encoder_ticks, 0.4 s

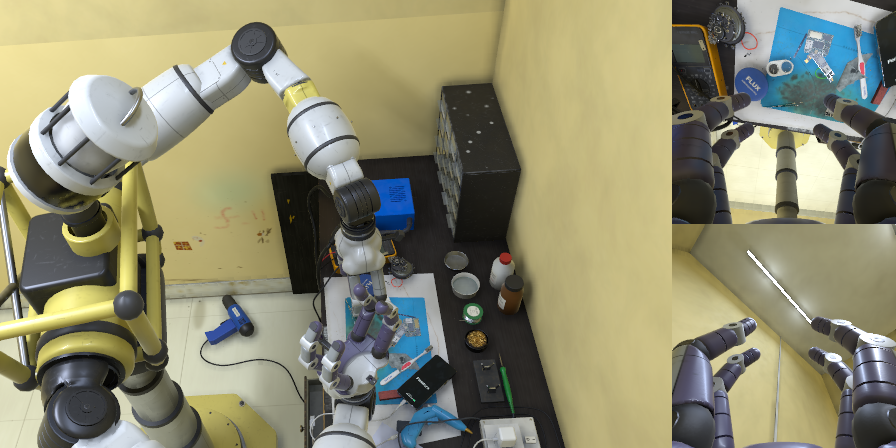R joints 59 49 -86 115 63 99 -35, 540 -300 500, 0 0 100, -85 -53 0, 90, tips 29 -58 235, 29 58 234, -29 58 235, -29 -58 234. L joints 113 14 -114 99 -69 70 -14, 632 25 137, 0 0 -100, 0 -100 0, 121, tips 30 78 235, 29 -68 235, -29 -68 235, -29 68 235. Torso joints 580. Camera 437 -926 1488, 10 66 -75, 98 -21 -6
2716,2603,1073,3357,2766,3171,1648,90,29,-58,235,29,58,234,-29,58,235,-29,-58,234,3338,2210,748,3169,1261,2848,1887,121,30,78,235,29,-68,235,-29,-68,235,-29,68,235,580

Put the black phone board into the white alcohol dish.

2716,2604,1073,3357,2766,3171,1648,90,29,-57,235,29,57,234,-29,58,234,-29,-57,234,3360,2157,718,3154,1300,2806,2220,86,30,60,235,29,-48,234,-29,-49,234,-29,49,234,580
